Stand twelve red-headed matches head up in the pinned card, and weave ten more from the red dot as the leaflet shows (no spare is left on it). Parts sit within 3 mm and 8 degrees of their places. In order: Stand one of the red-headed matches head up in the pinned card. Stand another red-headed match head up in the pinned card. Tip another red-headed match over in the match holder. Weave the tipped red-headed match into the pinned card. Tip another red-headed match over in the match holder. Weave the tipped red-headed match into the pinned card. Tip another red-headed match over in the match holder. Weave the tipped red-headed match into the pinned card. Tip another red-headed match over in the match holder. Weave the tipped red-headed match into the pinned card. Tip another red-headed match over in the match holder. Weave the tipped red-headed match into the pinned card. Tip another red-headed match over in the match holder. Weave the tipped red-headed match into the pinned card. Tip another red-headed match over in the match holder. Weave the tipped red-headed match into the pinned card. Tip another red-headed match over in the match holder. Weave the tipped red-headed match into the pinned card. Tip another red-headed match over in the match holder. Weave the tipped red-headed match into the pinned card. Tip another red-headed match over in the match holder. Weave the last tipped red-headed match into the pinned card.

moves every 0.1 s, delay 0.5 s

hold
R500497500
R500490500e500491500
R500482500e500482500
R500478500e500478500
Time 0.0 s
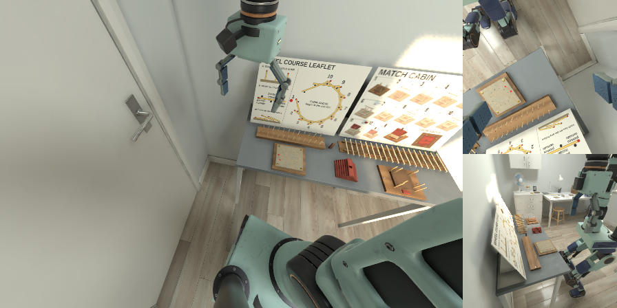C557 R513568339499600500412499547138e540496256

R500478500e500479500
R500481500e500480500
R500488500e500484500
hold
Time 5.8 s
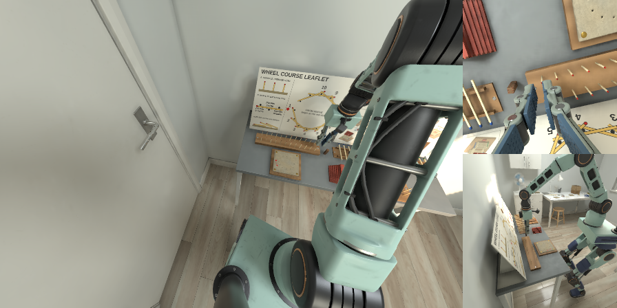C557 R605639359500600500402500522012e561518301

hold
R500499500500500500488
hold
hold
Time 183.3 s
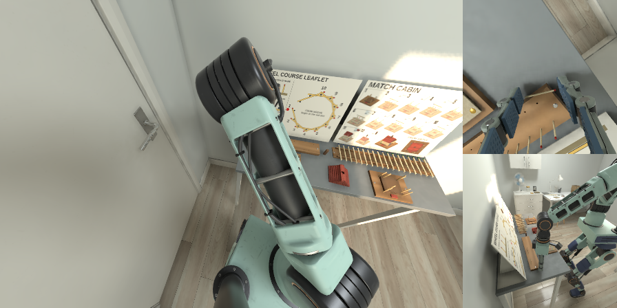C557 R534652370500600500420500560054e505532303

hold
hold
hold
hold
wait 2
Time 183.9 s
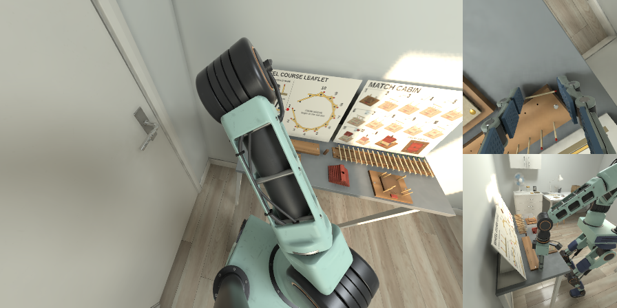C557 R534652370500600500420500560049e505532303

hold
R500492500500499500500
R500482500500497500500
R501470499500486500500
R505465496499474500500
R517472487499464500500e520475487
R529486478499459500500e525476488
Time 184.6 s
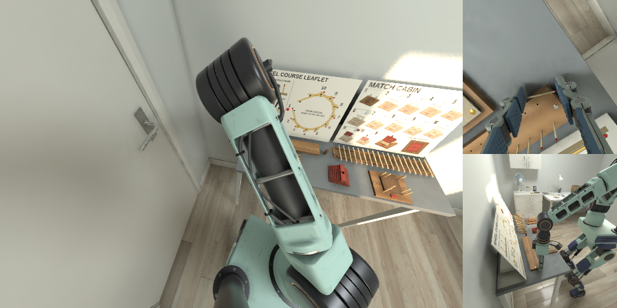C557 R534652370500600500420500559046e505531302

R533495475499456500500e530477490
R533499476499455500500e530481491
R532500477499455500500e529484492
R531500477499456500500e529486492
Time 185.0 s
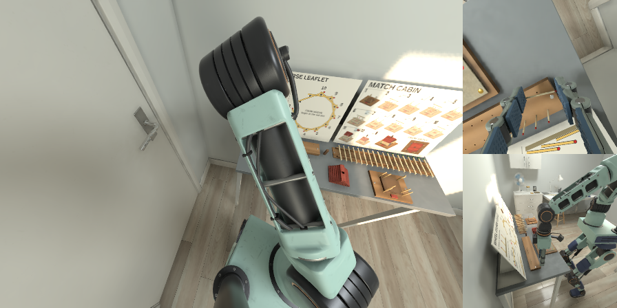C557 R535640369500600501409500540046e509524298

R532500477499456500500e529487491
R533500476500455500500e529488490
R532500477500460500500
R531500477499465499500
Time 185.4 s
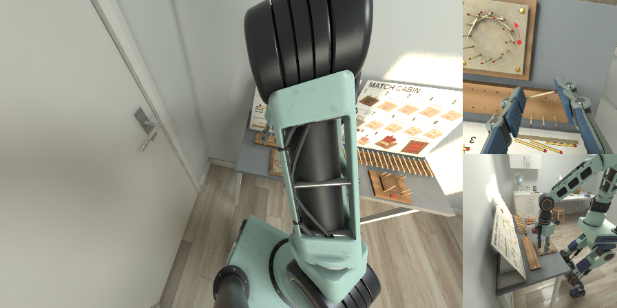C557 R551636358500600501405500467046e524513292

R525502481499475499500
R519504484500484500500
R511506490500492500500
R505507495
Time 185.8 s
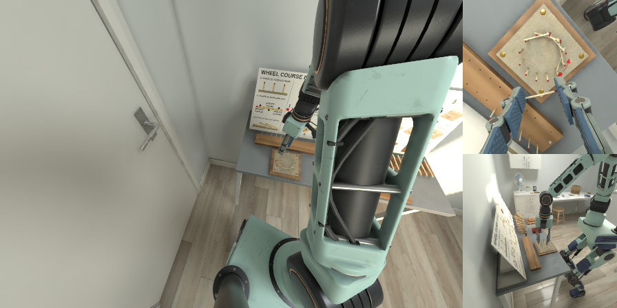C557 R565636347499600501446500416046e537507288

R501506498
R500503499
R500501500
hold
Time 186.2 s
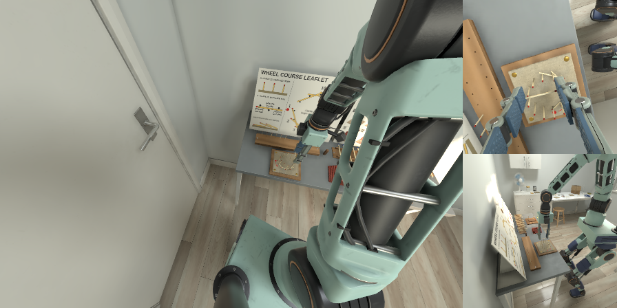C557 R575638340499600500477500403046e543506286

hold
hold
R500501500
R500503500
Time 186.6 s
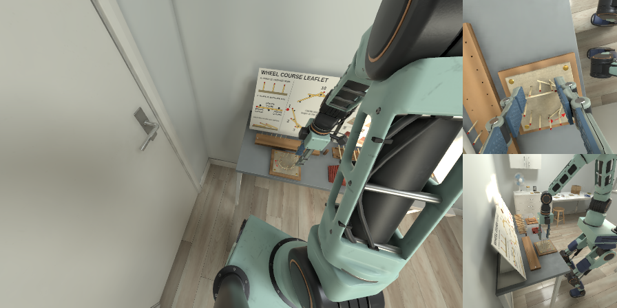C557 R575640339500600500478500403046e544506287

R500506500
R500508500
R500511500
R499513499
R500512500
R500511500
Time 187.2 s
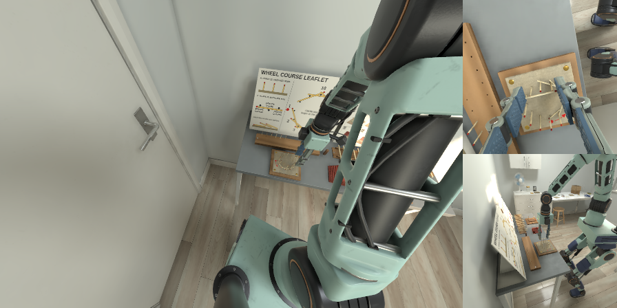C557 R575641339500600500478500403046e544507288

R500509500
R500507500
R500505500
R500503500
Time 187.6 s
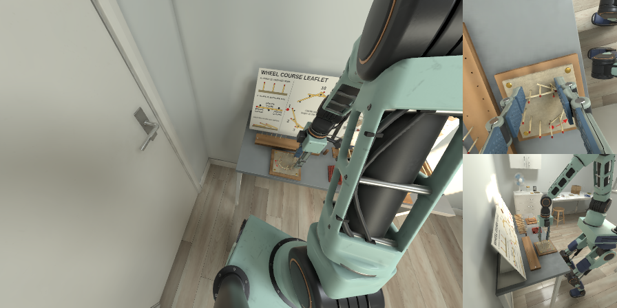C557 R575646339500600500478500403046e545509291

R500501500
hold
hold
R500500500500500500510
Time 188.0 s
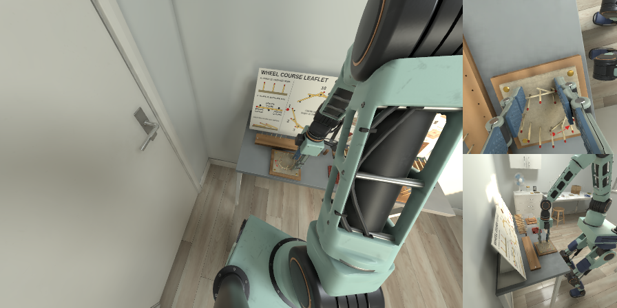C557 R575649339500600500478500403046e545510293

R500500500500500500507
hold
hold
hold
hold
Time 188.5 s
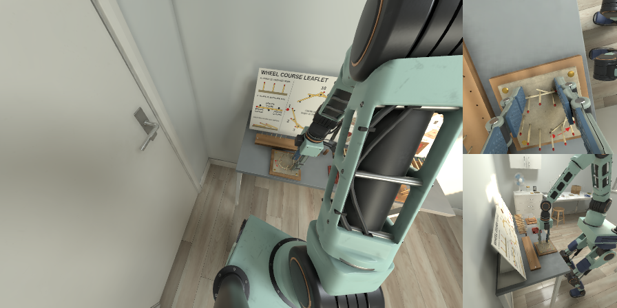C557 R575650339500600500478500403046e545511293

R500497500
R500491500e495497496
R500485500
R500480500
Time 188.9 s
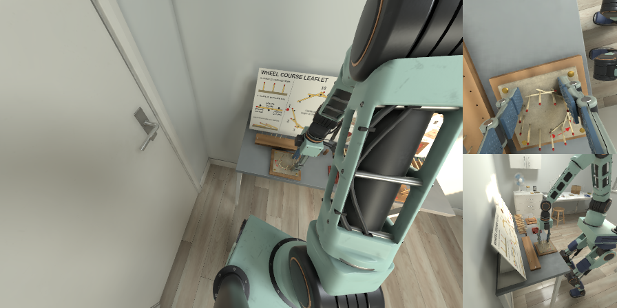C557 R575650339500600500478500403056e545511293

R500479500
R500483500
R500489500
hold
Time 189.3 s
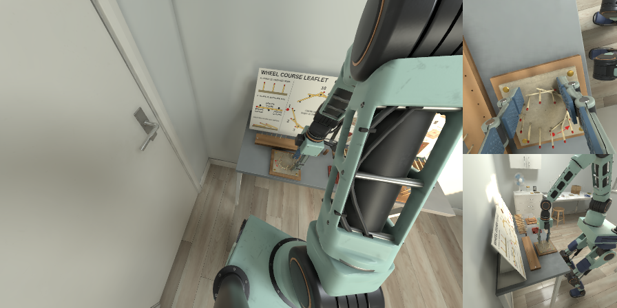C557 R575648339500600500477500403053e544510292

hold
hold
hold
R500493505501500503460
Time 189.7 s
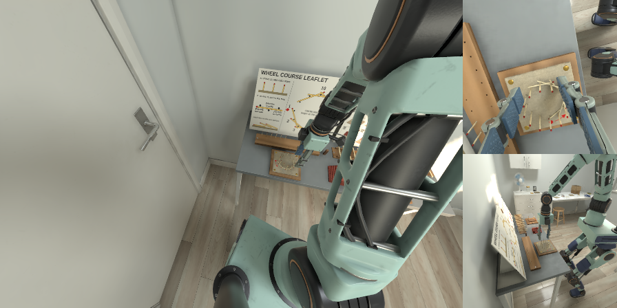C557 R575639339500600500478500403053e543506286

R500487512502500508460
R501490527503500517460
R502497541505500526467
R502504550507500532500e551535540
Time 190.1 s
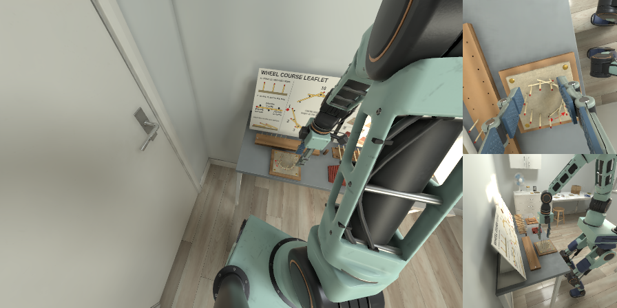C557 R575639339500600500478500403053e543506286

R501507552509500535500e558547542
R500510550509500531500
R500513543507501525500
R498519529505501516500
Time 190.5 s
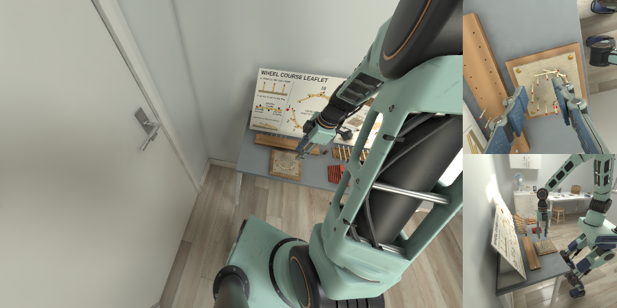C557 R575635348481598503478499403026e554510292

R499523515503501508500
R499519505
R500513501
R500507500
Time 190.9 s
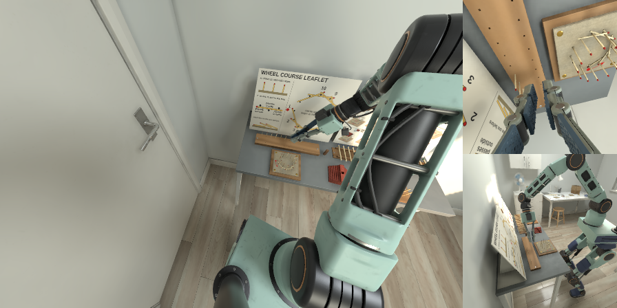C557 R576638369439578513479499402012e576532308

R500504500
R500502500
hold
hold
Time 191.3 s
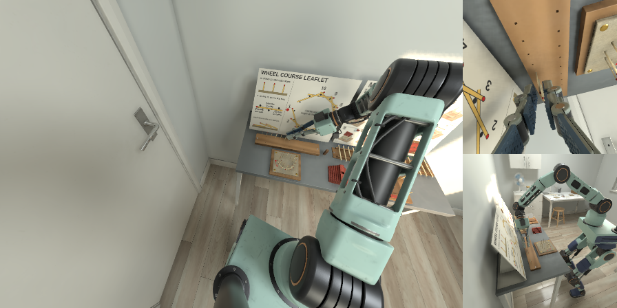C557 R575645375431570515478499402012e582540312

hold
R500500500500500500488
hold
hold
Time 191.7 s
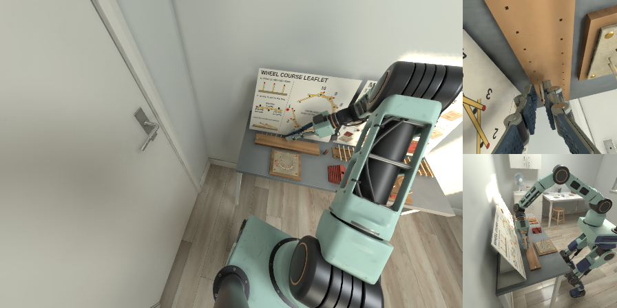C557 R576647375431570516478500403012e582541312

hold
hold
hold
hold
hold
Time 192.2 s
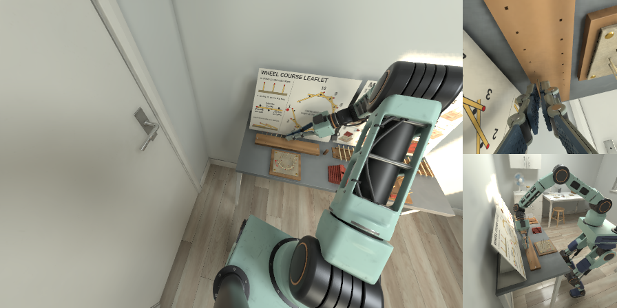C557 R575648375431570516478500403002e582541312

R500492500
R499482500500500499500
R495472500497501494500e479477494
R489468499492502488500
R474474498487503480500
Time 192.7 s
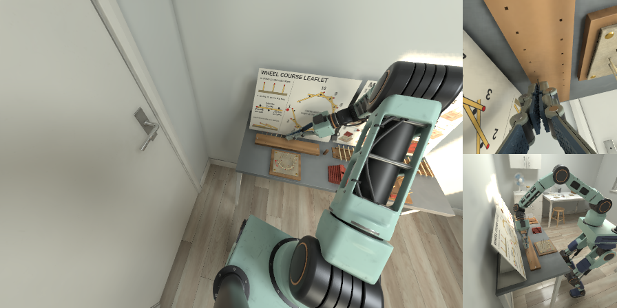C557 R575648375431570516478500403001e582541312

R461485498484504473500
R454491499483505468500
R454493499483506466500
R455494499483508465500e419508502
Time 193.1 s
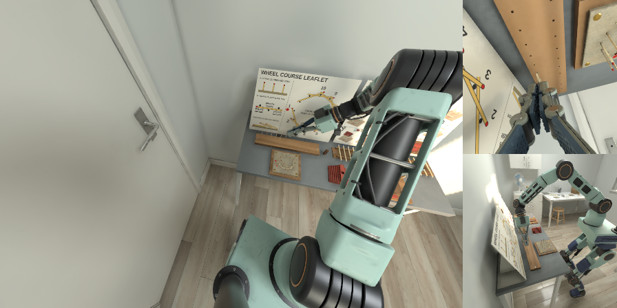C557 R573636375438577513476497403001e573531309

R454496500484508463500e418524507
R455506501486507463500e424542512
R460517501488507464500
R472528500490506468500
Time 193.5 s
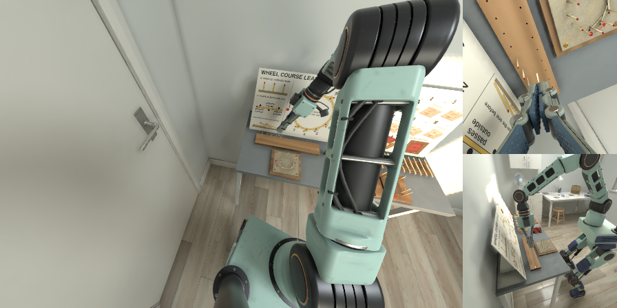C557 R555632374477597495465487407001e543521306

R484535501492504473500
R493534501495503482500
R497528500497501491500
R500519499
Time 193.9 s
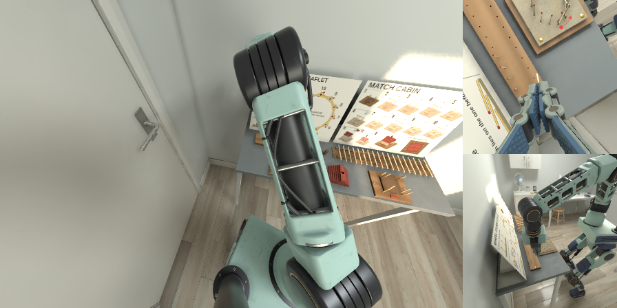C557 R536634373528592473448491415001e511537310

R500512499500500500500
R500507500
R500504500
R500502500
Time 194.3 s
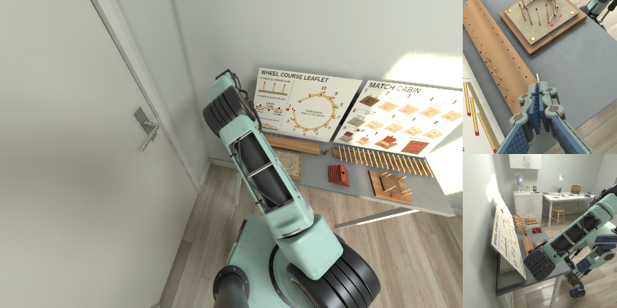C557 R532646373551578464443500418001e502558316

hold
hold
hold
R500500500500500500510
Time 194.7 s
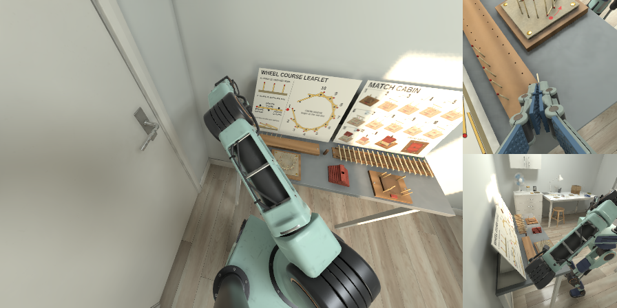C557 R532651373551578464443500418001e501563317

R500500500500500500506
hold
hold
hold
hold
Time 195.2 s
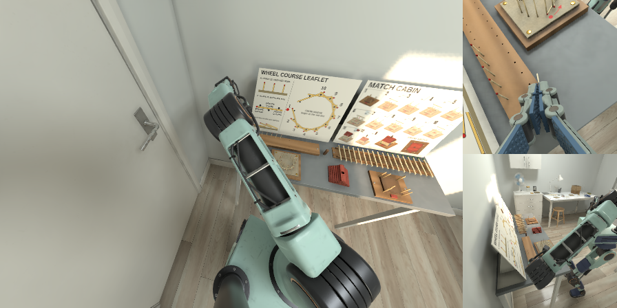C557 R532651373551578464443500418006e501563317

hold
hold
R500497500
R499491499
R499489498
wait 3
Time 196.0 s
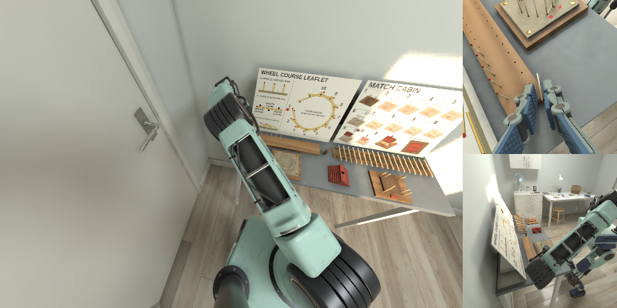C557 R532651373551578464443500418012e501562317

R500498500505505500540
R500496499511511500540
R501494497516519500540e495478488
R501494497521526501500e494474485
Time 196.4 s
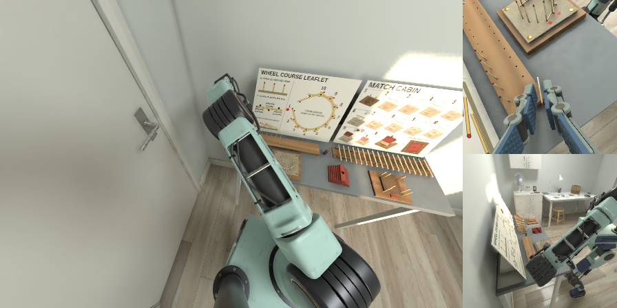C557 R531648373551578464443500418012e501560316

R502494497523530502500
R503494496523533504500
R503497497522535505500
R504499497520536506500
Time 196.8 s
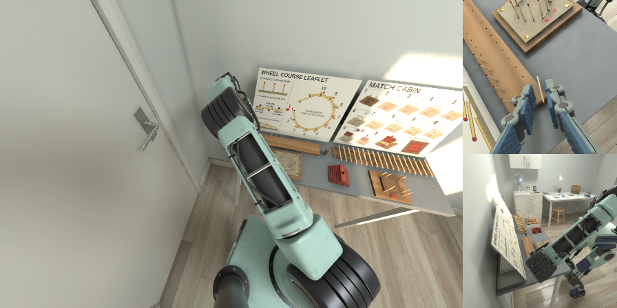C557 R531647372547582467433508426030e500555314

R504501498518536507500e503481488
R503504498516536508500
R502506498513534509500
R502506499510530509500
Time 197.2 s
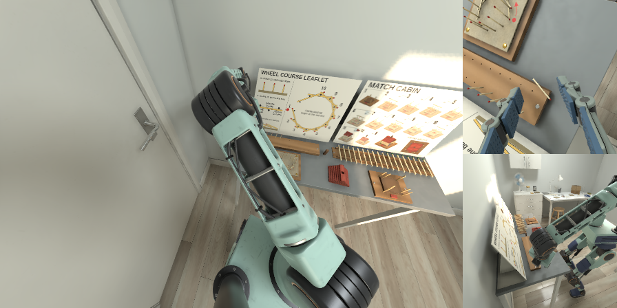C557 R532645371530593478407523472054e500541306

R501508499507523507500
R500511500504515504500
R499511500502507502500
R500509499501502501500
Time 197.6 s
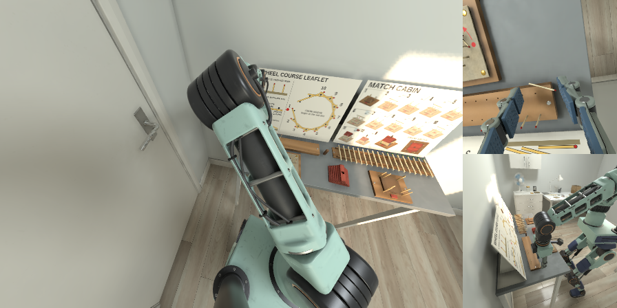C557 R534646370511599492406513531054e502533302

R500506500
R500504500
hold
hold
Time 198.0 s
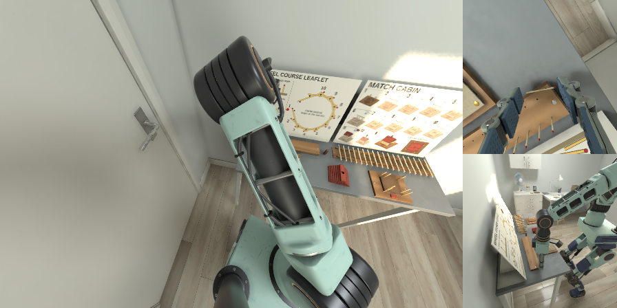C557 R534649370501600499419501558054e504532302

hold
R500500500500500500488
hold
hold
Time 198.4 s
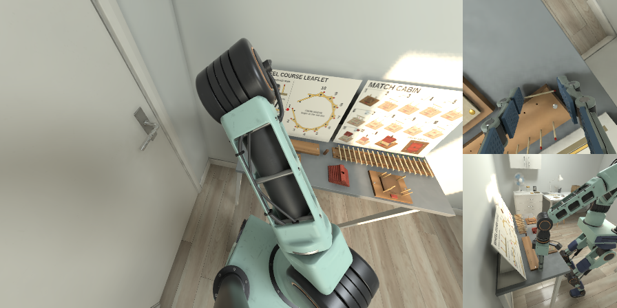C557 R534652370500600500420500560054e505532303

hold
hold
hold
R500492500500499500500e498498497
R501482500500495500500e499493493
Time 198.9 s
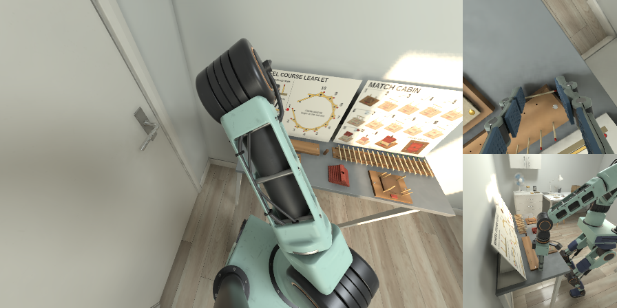C557 R534652370500600500420500560046e505532303

R501471499500482500500
R504466497499468500500
R514472491499459500500
R523484485499456500500
R527494483499455500500e526481493
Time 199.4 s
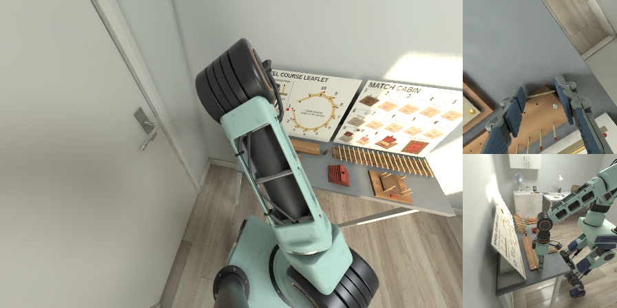C557 R534650370500600500419500558046e504531301

R527498483499454500500e524485495
R526500483499454500500e525486495
R527500484499454500500e526487494
R526500485500455500500e526489494
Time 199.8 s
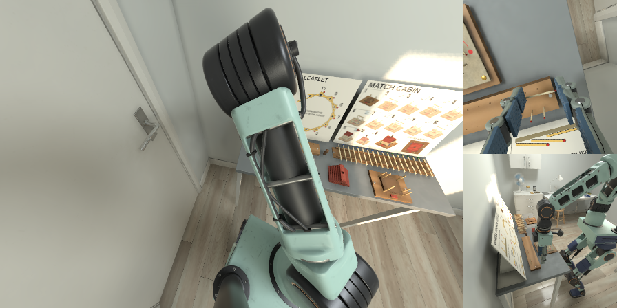C557 R539637367500600501401500511046e514520296

R526500485500454500500
R526500484499454499500
R526501483499455499500
R526501484500458500500
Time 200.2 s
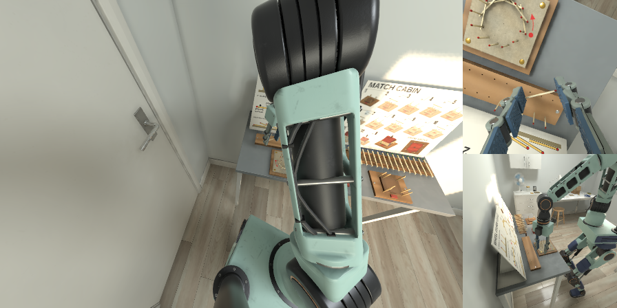C557 R550636360499600500417500445046e525514294

R526500483500463500500
R523502484499471500500e515496495
R519504486499479500500e510499498
R512506491499489500500
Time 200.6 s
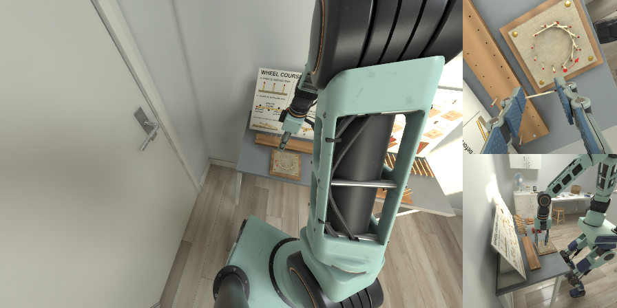C557 R562636353500600500472500404046e537509290

R506507495500496500500
R501505499
R500503500
R500502500
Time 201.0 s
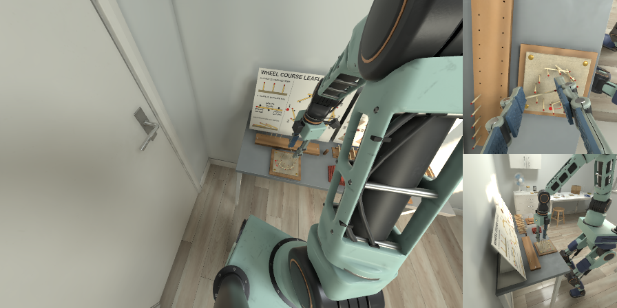C557 R572637346500600500523500403046e545507288

hold
hold
hold
R500501500
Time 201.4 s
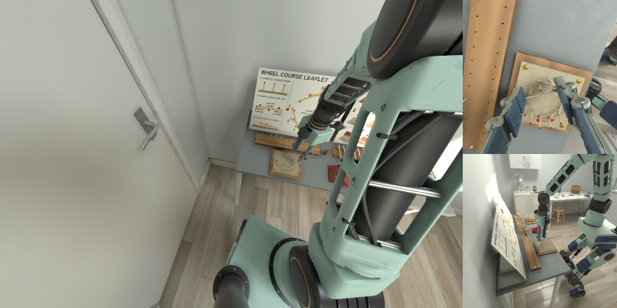C557 R575639344500600500529500404046e546508289

R500502500
R500505500
R500508500
R500511499
R500513499
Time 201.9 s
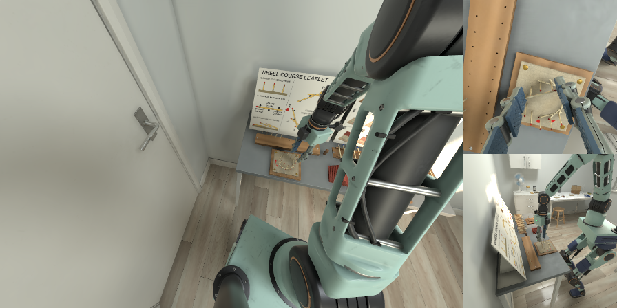C557 R575640344500600500529500404046e546508289

R500513500
R500511500
R500509500
R500507500
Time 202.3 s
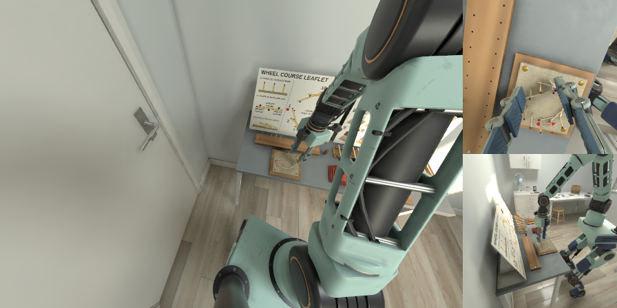C557 R575643344500600500529500404046e546509291

R500505500
R500503500
hold
hold
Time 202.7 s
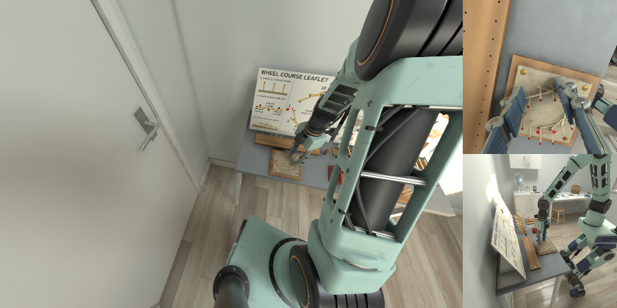C557 R575648344500600500529500404046e547511294

hold
R500500500500500500510
R500500500500500500507
hold
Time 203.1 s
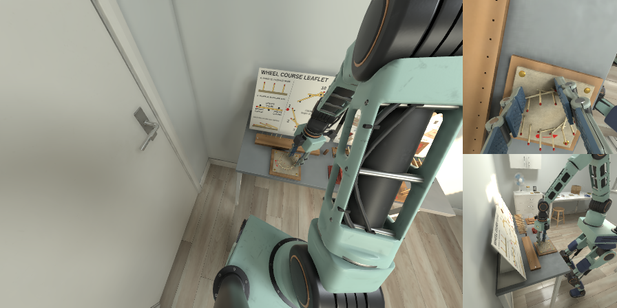C557 R575650344500600500529500404046e548512295

hold
hold
hold
R500497500
R500491500
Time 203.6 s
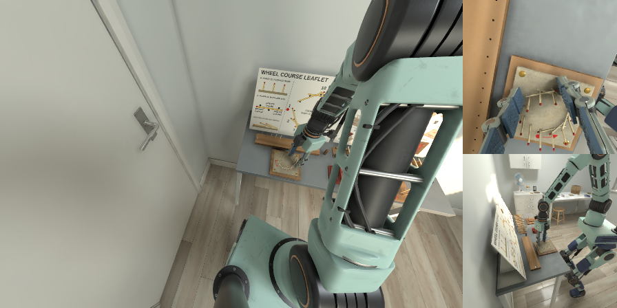C557 R575650344500600500529500404054e548512295

R500484500
R500479500
R500479500
R500484500
R500490500
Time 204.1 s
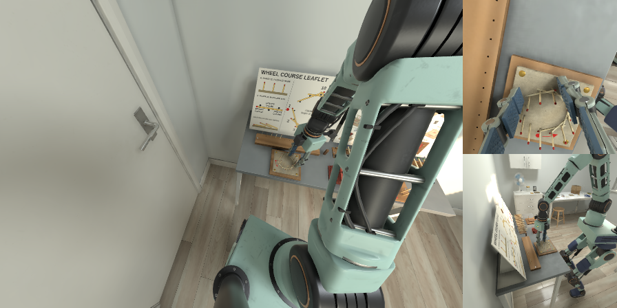C557 R575648344500600500529500404053e547511294

hold
hold
hold
R500493505501502504460e501499500
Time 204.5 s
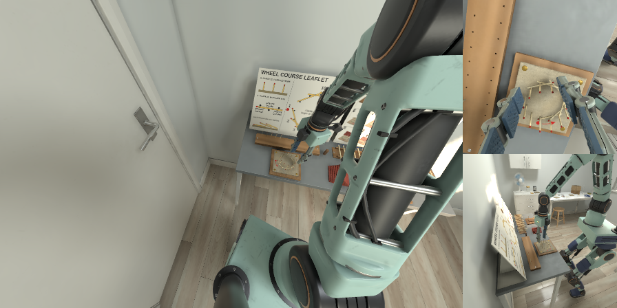C557 R575640344500600500529500404053e547507288

R499487511502506509460e507500501
R497490525502512517460e522509512
R495497538502517527500e536521526
R494504545501520533500
R493507546499521536500
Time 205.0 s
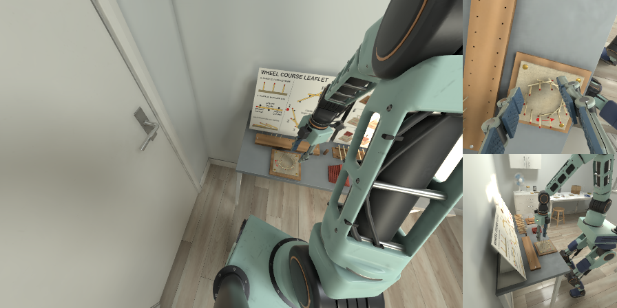C557 R575639344500600500529500404053e547507288

R492510544498519533500
R493514539498515527500
R494519525499509517500
R496522512500504508500
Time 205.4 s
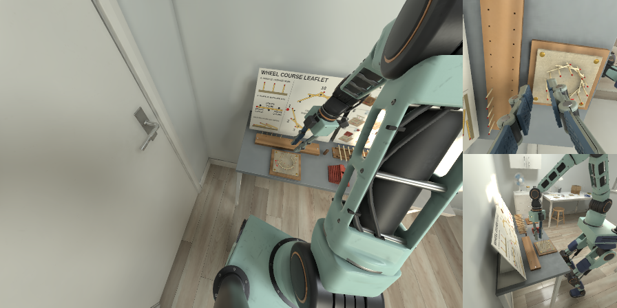C557 R574635354475597505511508401018e555511293

R498519504
R500513501
R500507500
R500504500
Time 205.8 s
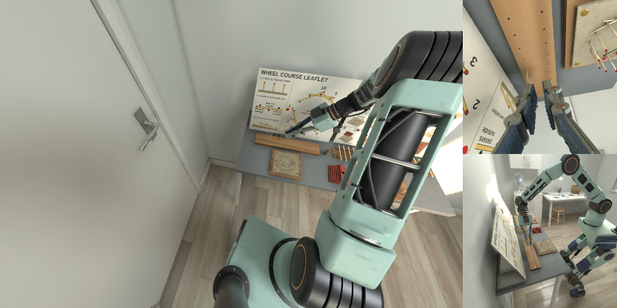C557 R570640375434573514480501402013e577534310

hold
hold
hold
R499500500500500500487
